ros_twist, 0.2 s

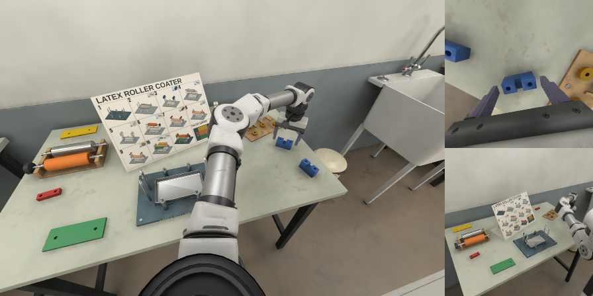R 737 -448 47, 1 0 -100, 65 76 0, 86. Base. Head -15 45. Camera 248 -22 579, 68 -19 -71, -26 -96 0

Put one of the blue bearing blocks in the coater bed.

twist: {linear: {x: -0.002, y: 0.000, z: 0.000}, angular: {x: 0.00, y: 0.00, z: 0.00}}
gripper: {position: 0.055}
cmd_vel: {linear: {x: 0.000, y: 0.000}, angular: {z: 0.00}}
head: {pan: 0.00, tilt: 0.00}
